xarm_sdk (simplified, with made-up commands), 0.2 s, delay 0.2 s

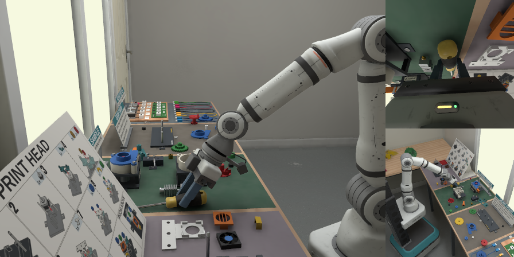R 509 -211 823, 52 -14 -84, 25 97 -1, 33. Camera 813 446 1244, -43 -85 -31, -90 44 1
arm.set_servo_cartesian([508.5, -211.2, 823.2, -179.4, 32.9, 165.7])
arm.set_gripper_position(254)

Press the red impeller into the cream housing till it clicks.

arm.set_servo_cartesian([508.6, -211.3, 820.7, -179.6, 33.2, 166.0])
arm.set_gripper_position(355)
